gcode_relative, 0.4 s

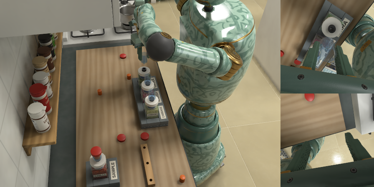R 301 -340 242, 1 0 -100, -8 -100 0, 70. L 333 7 242, 0 2 -100, -96 -28 -1, 31. Base. Camera 517 1011 1037, -11 -69 -71, -99 16 0

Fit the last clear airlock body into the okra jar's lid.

T2 G91 G1 X-1.7 Y-12.3 Z-26.6 A0.0 B0.0 C0.0 S28.2
